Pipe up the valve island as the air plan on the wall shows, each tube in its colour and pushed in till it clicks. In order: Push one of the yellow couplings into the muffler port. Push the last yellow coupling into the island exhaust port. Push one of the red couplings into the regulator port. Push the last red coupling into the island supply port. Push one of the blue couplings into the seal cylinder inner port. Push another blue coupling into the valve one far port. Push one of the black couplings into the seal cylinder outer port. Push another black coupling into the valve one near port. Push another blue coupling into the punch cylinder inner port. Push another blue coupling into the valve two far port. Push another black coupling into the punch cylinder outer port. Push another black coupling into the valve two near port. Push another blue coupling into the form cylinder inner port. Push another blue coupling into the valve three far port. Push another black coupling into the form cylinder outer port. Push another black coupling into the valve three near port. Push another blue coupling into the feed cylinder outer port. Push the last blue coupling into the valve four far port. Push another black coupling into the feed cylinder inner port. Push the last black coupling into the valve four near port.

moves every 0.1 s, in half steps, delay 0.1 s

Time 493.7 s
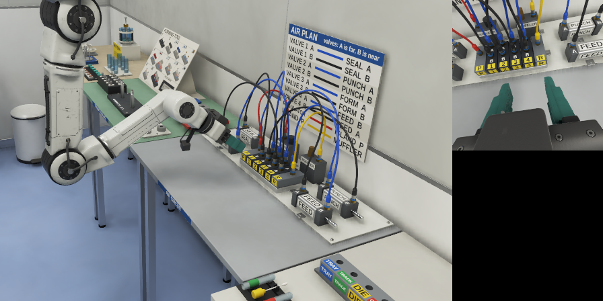C525 R513649580570561538548499412050e401646531

R479486487
hold
hold
R500500500
hold
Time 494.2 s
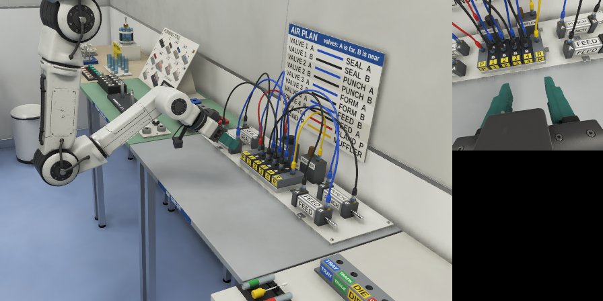C525 R509647578570561538548499412050e397645527

hold
hold
hold
hold
hold
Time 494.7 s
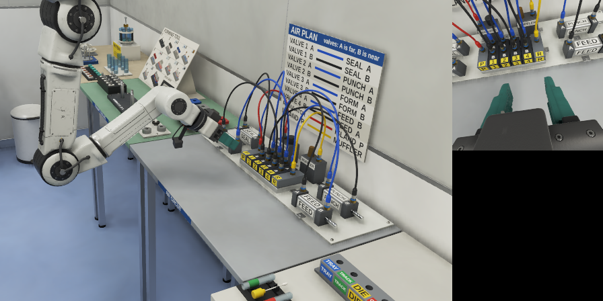C525 R509647578570561538548499412050e397645527

done
